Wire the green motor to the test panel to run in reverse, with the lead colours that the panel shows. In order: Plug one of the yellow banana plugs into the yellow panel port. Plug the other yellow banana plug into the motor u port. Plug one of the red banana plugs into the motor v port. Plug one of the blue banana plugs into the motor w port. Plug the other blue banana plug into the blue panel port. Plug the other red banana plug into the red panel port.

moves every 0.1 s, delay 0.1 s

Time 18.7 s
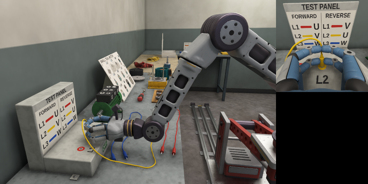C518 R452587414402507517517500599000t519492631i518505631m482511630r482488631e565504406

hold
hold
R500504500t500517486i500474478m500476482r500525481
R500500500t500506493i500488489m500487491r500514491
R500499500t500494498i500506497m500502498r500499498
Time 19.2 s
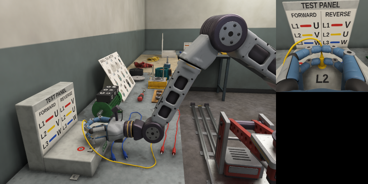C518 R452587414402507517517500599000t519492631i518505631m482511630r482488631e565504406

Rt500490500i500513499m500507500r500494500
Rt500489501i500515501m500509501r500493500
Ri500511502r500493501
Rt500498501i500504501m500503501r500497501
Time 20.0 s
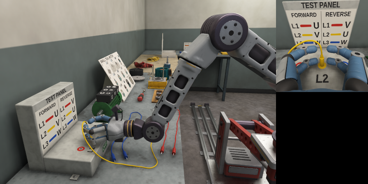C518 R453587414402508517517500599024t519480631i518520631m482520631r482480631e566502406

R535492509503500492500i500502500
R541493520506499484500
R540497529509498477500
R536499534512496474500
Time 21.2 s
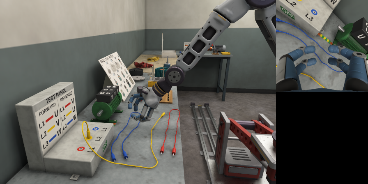C518 R497589450435574516466453581030t519477631i518523631m482523631r482477631e598473425

R536506543509483476500
R534505541505483475500
R532505539502483474500
R531508537498485474500
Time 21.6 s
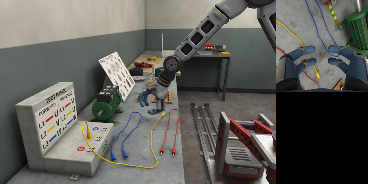C518 R513592468460591514432461562030t519477631i518523631m482523631r482477631e602472433

R531512536496488476500
R526520531495493480500
R519526524495497485500
R510524514497499491500
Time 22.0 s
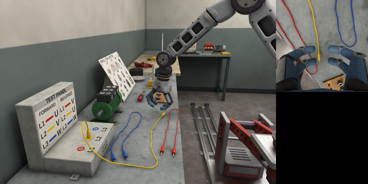C518 R527597483491600504413490549030t519477631i518523631m482523631r482477631e598478443

R504517506499500496500
R501509501
R500503500500500499500
hold
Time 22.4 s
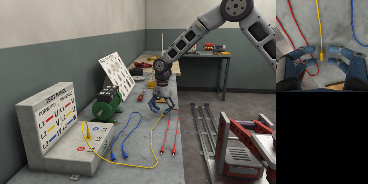C518 R531605486500600500412499548030t519477631i518523631m482523631r482477631e593483448

hold
hold
R500507499t500505500i500496500m500496500r500504500
R500513499500501500500t500506500i500495500m500495500r500505500
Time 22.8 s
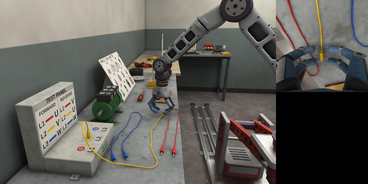C518 R530605486500600500412500548030t519477631i518523631m482523631r482477631e592484448

R500516499t500506500i500495500m500495500r500505500
R500514500i500495500m500495500r500505500
R500510500i500495500m500495500r500505500
R500506500t500502500i500495500m500495500r500505500
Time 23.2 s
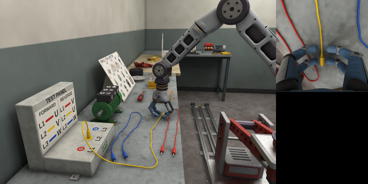C518 R531611486500600500413500549018t519484631i518518631m482518631r482482631e590486449

Rt500503500i500495500m500495500r500505500
R500502500t500504500i500495500m500495500r500505500
Rt500504500i500495500m500498500r500501500
Rt500504500i500495500m500500499
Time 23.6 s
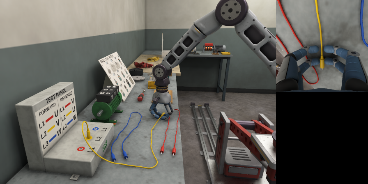C518 R530613486500600500413500549009t519487631i518512631m482513631r482487631e590486450

Rt500504499i500495499
Rt500504500i500495500
Rt500504500i500495500
Rt500505499i500494499
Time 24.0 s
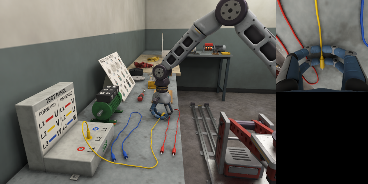C518 R530613486500600500413500549001t519491631i518507631m482513630r482487631e589486450

Rt500500499i500498499r500501499
Rt500508494i500487491m500488494r500513493
Rt500515489i500478483m500478486r500523485
R500498500500500501500t500519485i500473476m500473480r500527479
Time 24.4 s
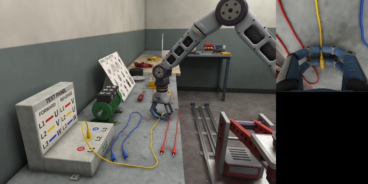C518 R530613486500600500413500549000t519491631i518506631m482513630r482488631e590486450

R500494500i500473477
R498485500501500502500m500475481r500526480
R494477499501501504500i500474478r500526481
R484468498497503509500
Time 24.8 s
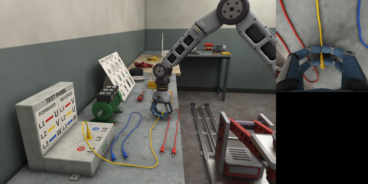C518 R530610486498600501413498549000t519493630i518505630m482511629r482489629e591485449

R475463497492506513500
R470465497487510516500
R468470496483512519500
R468475497480513520500
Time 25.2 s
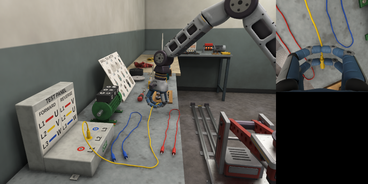C518 R520595484481598492419489557000t519493630i518505630m482511629r482489629e597480448

R469476498480513520500
R469477498481513520500
R469477498482513521500
R469478498483513521500
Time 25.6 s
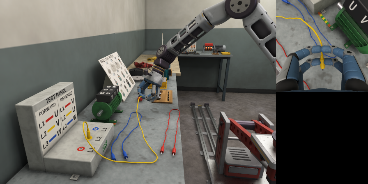C518 R504583483447580472438485577000t519493630i518505630m482511629r482489629e600481453

R469479498484514521500
R469479498485515521500
R469478498487515521500
R469478497488516520500
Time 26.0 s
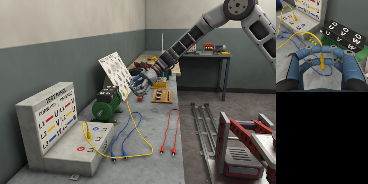C518 R492574482423556470456488589000t519493630i518505630m482511629r482489629e599482454

R469479496489516519500
R468479496491517519500
R467478497492518518500
R465478496493518517500
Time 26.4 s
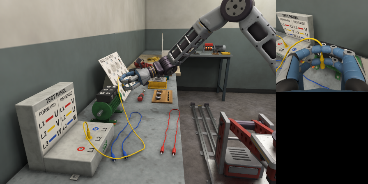C518 R477563481405528484481493598000t519493630i518505630m482511629r482489629e595483451

R463479495494517516500
R462487494497513514500
R463495495499508510500
R473504497499504506500
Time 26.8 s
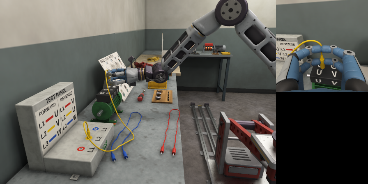C518 R462554480400505505505499600000t519493630i518505630m482511629r482489629e586488446

R486507499i500474478
R495506499
hold
R500500500
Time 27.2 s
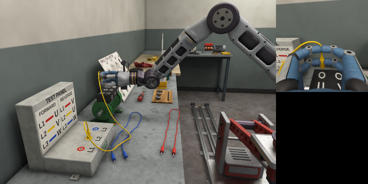C518 R454556479400500508508500600000t519493630i518505630m482511629r482489629e580493445

hold
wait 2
R500503500498500500500
R500507500497500500500
R500509500497500500500
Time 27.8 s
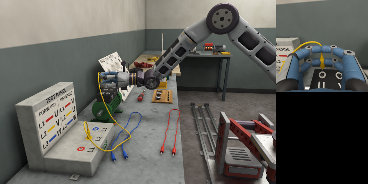C518 R454557479400500508508502600000t519493630i518505630m482511629r482489629e579494445

R501509500
R501508500499500500500
R500507500
R500507500
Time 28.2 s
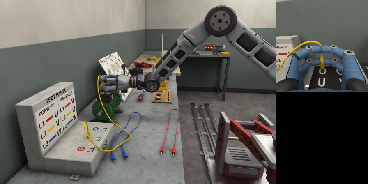C518 R454561479400500509508504600000t519493630i518505630m482511629r482489629e578495446

R500508500
R500509500m500475482
R500510500
R500511500
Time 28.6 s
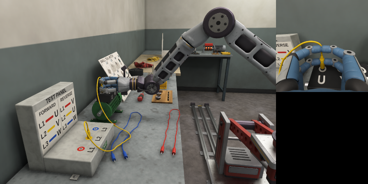C518 R454563479400499508508504600000t519493630i518505630m482511629r482489629e577497446

R500513500
hold
R500509500
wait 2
R500504500t499515488i500477481m500477484r500524483
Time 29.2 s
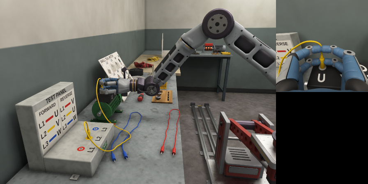C518 R454564479400499508508504600000t519493630i518505630m482511629r482489629e576498447

R500500500t499505495i500490492m500488493r500513493
R500500501t500493500i500507499m500502500r500498500
R500500501t500489500i500514500m500508501r500492501
Rt500489501i500515501m500509501r500492501
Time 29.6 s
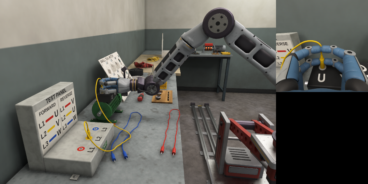C518 R454564479400500508508504600000t518491630i518506629m482511629r482488630e577497446

Ri500511502r500493501
Rt500498501i500504501m500502501r500498501
hold
Rt500501500i500499500r500501500
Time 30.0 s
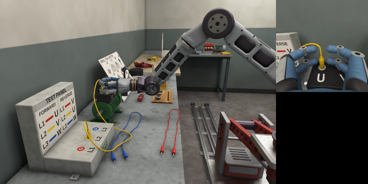C518 R454564480400500509509504600023t519480631i518520631m482519630r482480631e577497447

hold
Rt500499500i500501500m500501500r500499500
R504499499t500496500i500504500m500504500r500496500
R510498498500500499500
R523497494501499496500
R534498487504497494500
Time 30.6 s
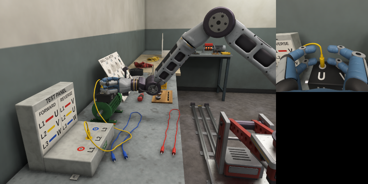C518 R457564479400501508508504600028t519478631i518522631m482522631r482478631e580494446

R538500478513491492500
R535506472523484490500
R530508472530479491500
R524510472532477493500
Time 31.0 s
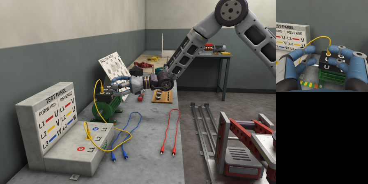C518 R473565468401513494492480598030t519477631i518523631m482523631r482477631e589484444

R521511473533475495500
R520511474533474497500
R520511476532473498500
R521512476531473499500
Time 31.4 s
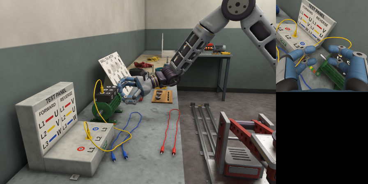C518 R481570457408527473462444573030t519477631i518523631m482523631r482477631e593482445

R521512478531472501500
R521512478530471502500
R521512480530470502500
R521511481529469503500
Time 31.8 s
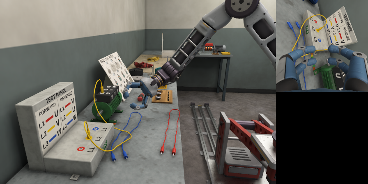C518 R490575447423544454443421521030t519477631i518523631m482523631r482477631e595480444

R521511482528468504500
R520511482527467504500
R520511483526467504500
R519511485525466504500
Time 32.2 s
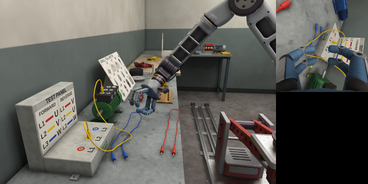C518 R500581438444563446452422460030t519477631i518523631m482523631r482477631e596478441

R518510485525465504500
R518509486524465504500
R517509487523464505500
R516509488523463504500
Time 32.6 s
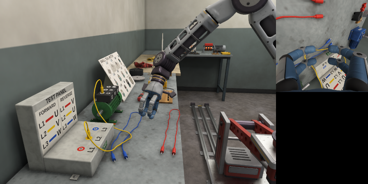C518 R509586431469582451494447415030t519477631i518523631m482523631r482477631e596476434

R515508488522463504500
R514507487521462503500
R513507487520462502500
R512508487519461502500
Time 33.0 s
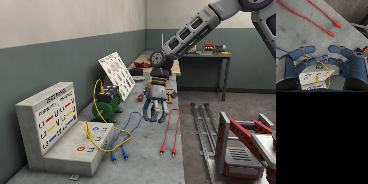C518 R515590427486593466540474412030t519477631i518523631m482523631r482477631e596475428

R513511486518461500500
R513515484517462499500
R511522484513468497500
R510526486509476495500
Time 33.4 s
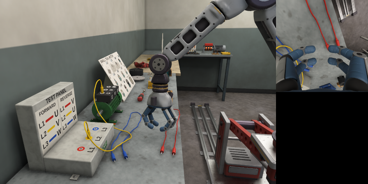C518 R521594422499599488583494445030t519477631i518523631m482523631r482477631e595474420

R506524492505486495500
R503517497501495496500
R501509499500499498500
hold
